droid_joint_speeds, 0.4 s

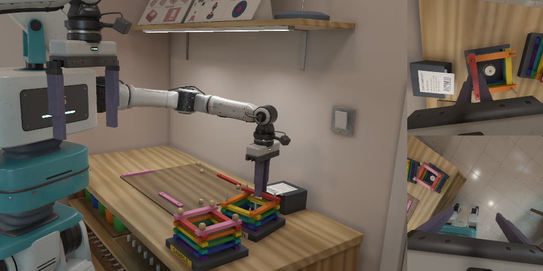R joints 137 31 -100 101 -47 98 -110, 356 -110 405, 0 0 -100, 0 -100 0, 128. L joints 76 64 -79 69 -96 87 -7, 501 506 100, 0 0 -100, -21 -98 0, 17. Torso joints 385. Base. Camera 925 -667 572, -47 85 -23, 87 49 3

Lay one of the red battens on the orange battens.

[0.00, 0.00, 0.00, 0.00, 0.00, 0.00, 0.00, 0.00, -0.02, -0.01, 0.00, -0.01, 0.00, -0.03, -0.01, 0.75, 0.000, 0.000, 0.000, 0.000]
